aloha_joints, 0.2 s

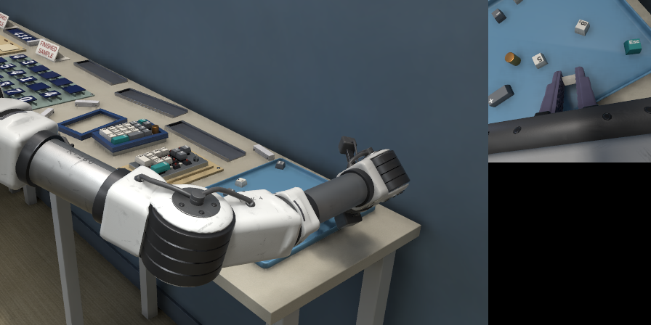R joints 61 77 -94 79 -57 69 -77, 799 -48 23, 5 71 -70, 100 -7 -1, 17. Torso joints 627. Base. Camera 225 -798 593, 43 78 -45, 88 -47 3
[1.068, 1.351, -1.640, 1.384, -1.003, 1.212, -1.347, 0.16, 0.627, 0.000, 0.000, 0.000]

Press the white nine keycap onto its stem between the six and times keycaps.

[1.059, 1.405, -1.658, 1.426, -1.040, 1.196, -1.284, 0.12, 0.627, 0.000, 0.000, 0.000]
